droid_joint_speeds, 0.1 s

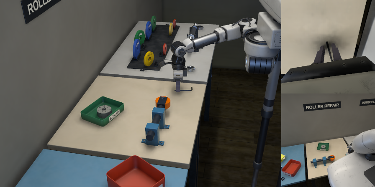R joints 101 91 -100 119 -95 80 23, 554 -285 17, 1 -1 -100, -8 -100 1, 24. Torso joints 672. Base. Camera 674 1361 984, 4 -86 -52, -100 -2 -5

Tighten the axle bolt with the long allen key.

[0.00, -0.01, -0.02, 0.00, -0.02, -0.01, 0.00, 0.78, 0.000, 0.000, 0.000, 0.00]
